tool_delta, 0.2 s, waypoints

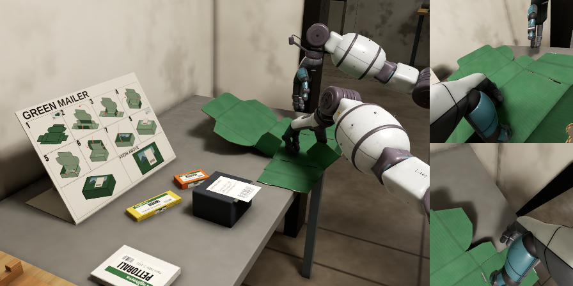R 332 501 1479, -10 75 -65, -6 65 76, 75, tips 21 10 153, 30 106 154, 6 106 154. L 297 571 1183, 10 98 15, 71 3 -71, 64, tips 21 -15 153, 30 -100 155, 6 -99 154. Base. Camera 596, 0 42 91, 100 0 0

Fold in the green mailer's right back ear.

R531527519520527521499t500500500i500500500m500501499 L497500516500500500505t500502501i500499500m499492503 B501500500
